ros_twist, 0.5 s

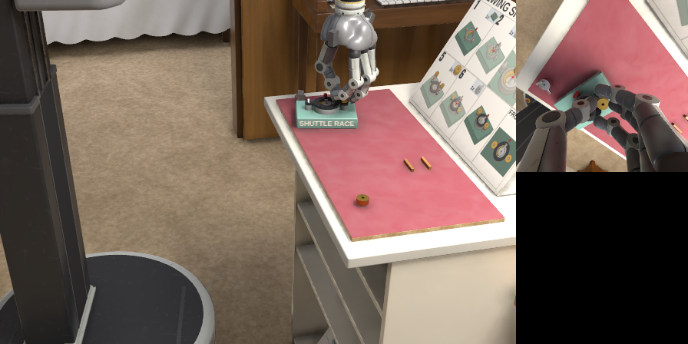R 601 -4 77, 0 0 -100, 77 -64 0, 19, tips 0 -21 176, 30 -4 167, 0 21 177, -30 -4 167. Base. Camera 386 -1414 717, 2 86 -51, 100 -2 -1

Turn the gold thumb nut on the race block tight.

twist: {linear: {x: 0.000, y: 0.000, z: 0.000}, angular: {x: 0.00, y: 0.00, z: 0.00}}
gripper: {position: 0.003}
thumb: {thumb_x: 0.000, thumb_y: 0.012, thumb_z: -0.001}
index: {index_x: 0.000, index_y: 0.000, index_z: 0.000}
middle: {middle_x: 0.000, middle_y: -0.002, middle_z: 0.001}
ring: {ring_x: 0.000, ring_y: 0.000, ring_z: 0.000}
cmd_vel: {linear: {x: 0.000, y: 0.000}, angular: {z: 0.000}}
